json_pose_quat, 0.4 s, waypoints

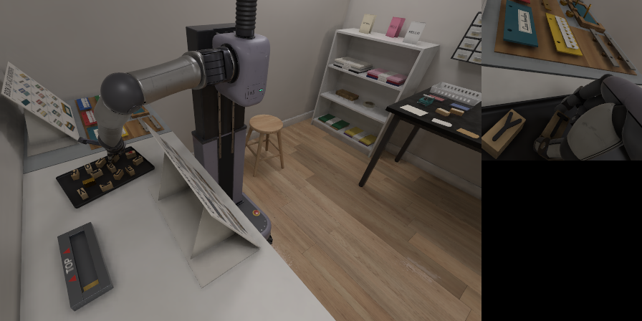R -172 -479 825, -26 -32 -91, -78 63 0, 21, tips 13 16 105, 13 62 106, 5 36 62, -8 34 55. Base. Camera 705 -529 1416, -60 49 -63, 61 79 4
{"arm": {"position": [-0.172, -0.479, 0.825], "rotation": [0.188, 0.422, -0.882, 0.090], "gripper": 0.021, "thumb": [0.013, 0.016, 0.105], "index": [0.013, 0.062, 0.106], "middle": [0.005, 0.036, 0.062], "ring": [-0.008, 0.034, 0.055]}, "base": [0.000, 0.000, 0.000]}

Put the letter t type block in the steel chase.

{"arm": {"position": [-0.172, -0.479, 0.824], "rotation": [0.189, 0.422, -0.882, 0.091], "gripper": 0.004, "thumb": [0.014, 0.030, 0.102], "index": [0.014, 0.047, 0.102], "middle": [0.005, 0.036, 0.058], "ring": [-0.008, 0.034, 0.052]}, "base": [0.000, 0.000, 0.001]}
